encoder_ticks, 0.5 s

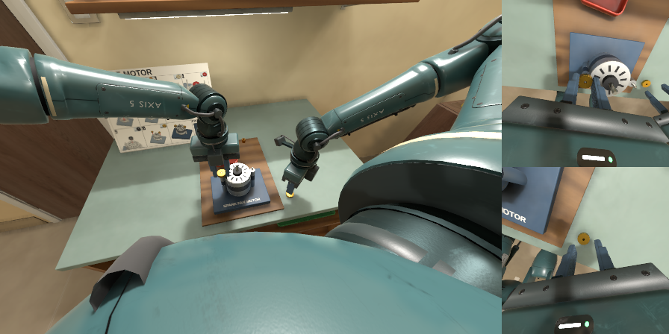R joints -44 114 15 136 -102 56 -141, 291 -304 57, 1 -1 -100, 40 -92 1, 34. L joints 110 -10 -117 81 -63 65 -123, 400 -112 128, 0 0 -100, -39 -92 0, 23. Torso joints 402. Base. Head -29 50. Camera 96 -38 506, 56 -32 -76, -49 -87 0
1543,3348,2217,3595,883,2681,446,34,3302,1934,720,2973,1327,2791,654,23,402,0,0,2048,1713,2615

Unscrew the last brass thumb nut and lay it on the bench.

1725,3249,2193,3582,995,2829,906,93,3345,1910,670,2972,1397,2749,1420,15,403,0,0,2048,1713,2614
